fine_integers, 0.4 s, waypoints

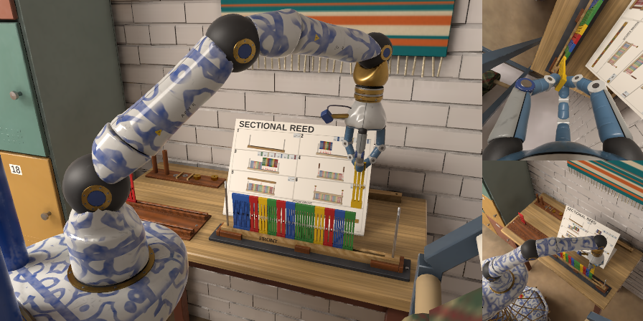R 572 -239 271, -5 0 -100, 94 34 -5, 3, tips 0 -12 146, 5 6 144, -6 6 144. Base. Camera -251 -632 664, 67 63 -39, 67 -74 -3
57174,-23920,27094,-17753,-25363,445,335,0,-1230,14585,546,608,14364,-607,602,14366,0,0,0

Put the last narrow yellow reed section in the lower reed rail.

58550,-25640,18463,-17930,-25393,603,347,0,560,13585,-1014,-627,13087,1034,-631,13082,-1,0,0
